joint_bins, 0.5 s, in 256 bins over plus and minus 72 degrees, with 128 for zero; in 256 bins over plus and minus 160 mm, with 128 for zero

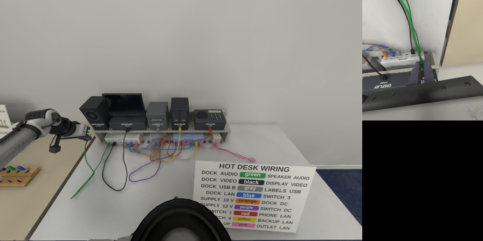R joints -99 104 99 88 -107 -60 7, 642 479 184, 37 5 -93, -13 99 0, 9. Torso joints 674. Base. Head 0 43. Camera 253 0 671, 73 0 -68, 0 -100 0

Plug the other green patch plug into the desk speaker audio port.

146 117 128 105 129 124 146 0 129 128 128 128 128 128
